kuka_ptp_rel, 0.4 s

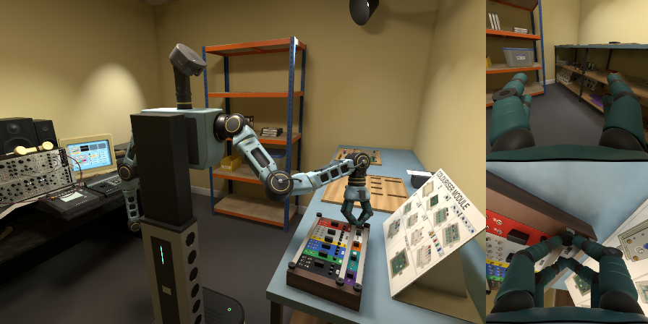R joints -27 39 64 88 28 -110 11, 124 -688 929, -23 -11 -97, 43 -91 0, 13, tips 18 -14 130, 19 15 131, -19 5 127, -19 -5 127. L joints -9 34 -80 37 48 96 89, 205 260 733, 83 -54 10, -55 -84 4, 112, tips 19 66 131, 19 -66 131, -19 -66 131, -19 66 131. Torso joints 767. Base. Camera -776 -673 1401, 86 42 -28, 44 -90 -2

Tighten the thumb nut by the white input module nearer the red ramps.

R: PTP_REL {A1 2.53, A2 0.29, A3 -0.02, A4 -1.95, A5 -1.75, A6 -1.98, A7 6.47}
R: GRIP(0.3)
